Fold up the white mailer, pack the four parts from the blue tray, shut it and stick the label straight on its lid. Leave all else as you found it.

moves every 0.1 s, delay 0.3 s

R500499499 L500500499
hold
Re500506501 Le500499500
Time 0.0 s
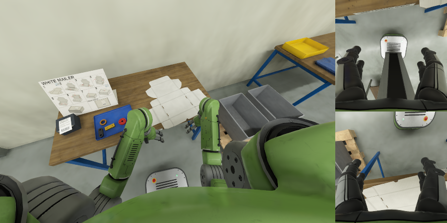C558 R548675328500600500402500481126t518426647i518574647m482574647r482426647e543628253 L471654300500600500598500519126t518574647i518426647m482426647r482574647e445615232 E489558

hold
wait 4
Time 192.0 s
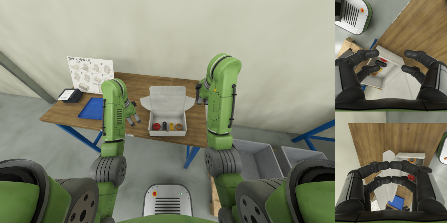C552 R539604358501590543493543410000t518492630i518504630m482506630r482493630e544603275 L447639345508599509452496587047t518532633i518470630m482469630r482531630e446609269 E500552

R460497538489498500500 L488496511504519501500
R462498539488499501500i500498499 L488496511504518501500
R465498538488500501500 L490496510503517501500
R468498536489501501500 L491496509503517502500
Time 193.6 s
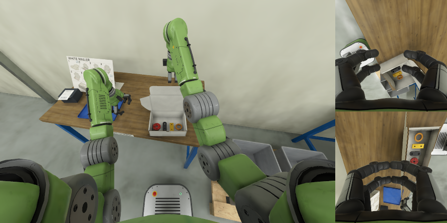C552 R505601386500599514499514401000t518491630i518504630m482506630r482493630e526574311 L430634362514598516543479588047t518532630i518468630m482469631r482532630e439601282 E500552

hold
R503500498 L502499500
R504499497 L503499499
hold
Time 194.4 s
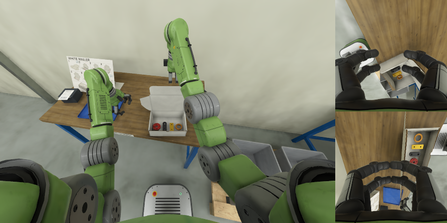C552 R506601386500599514499514401000t518491630i518504630m482506630r482493630e526574311 L431634362514598517542479588047t518532630i518468630m482469631r482532630e439601282 E500552

R501511492
R501514487e502510489 Le500501502
R501512484e502507487
R501509478
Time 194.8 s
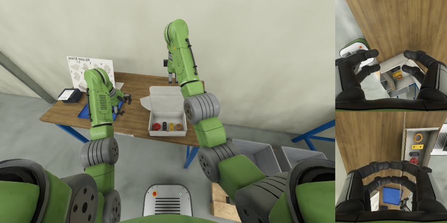C552 R506602385500599514499514401000t518491630i518504630m482506630r482493630e526574310 L431634362514598517542479588047t518532630i518468630m482469631r482532630e439601282 E500552

R500508470
R500511467504500500500m500499499e505515466 Le500501502
R500515469511500500500i500499500r500502499e506530458 Le500500502
R501519477514500500500
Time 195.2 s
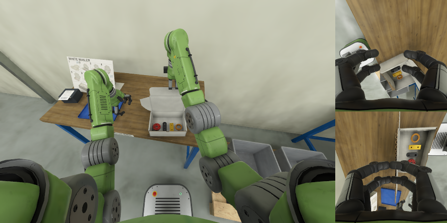C552 R506607378500599515499515401000t518491630i518503629m482505629r482493630e527579304 L431635362514598517542479588047t518532630i518468630m482469631r482532630e439602282 E500552

R501523487513500499500i500500501m500501501
R501527497510500499500
R500533503507500500500i500501502
R501534506507500500500
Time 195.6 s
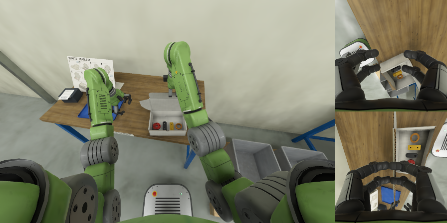C552 R506607369500595532499532405000t518490629i518502627m482504627r482492630e529588291 L431633363514598517542479588047t518532630i518468630m482469631r482532630e439601284 E500552

R501530505508500500500t500501500
R501526505510500500500
R500522507510500500500m500499501
R500521509510500500500
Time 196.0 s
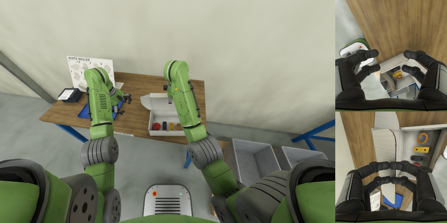C552 R506618369500591543499543409000t518491630i518504628m482506628r482493630e530601282 L431634363514598516542479588047t518532630i518468630m482469631r482532630e438600282 E500552

R501522510510500500500
R501521510511500500500
R501520509511500500500
R503506497
